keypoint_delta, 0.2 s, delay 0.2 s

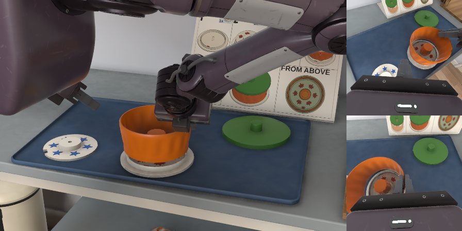R 30 498 1054, 16 69 71, 98 0 -22, 4. L -188 464 1091, 58 71 41, 58 0 -82, 0. Base. Camera 599, -1 41 91, 100 2 0

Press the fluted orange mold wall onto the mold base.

R499510498507502498498501499 L534511496503500496497500503 B500500500
